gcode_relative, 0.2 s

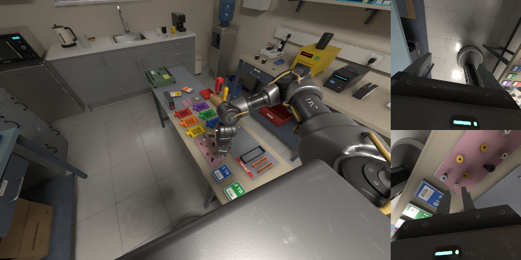R 402 -291 66, 0 0 -100, 86 -50 0, 26. L 477 416 438, 0 0 -100, 0 -100 0, 110. Base. Camera 121 -30 701, 59 -25 -77, -39 -92 0

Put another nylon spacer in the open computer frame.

T1 G91 G1 X-0.1 Y0.1 Z-4.2
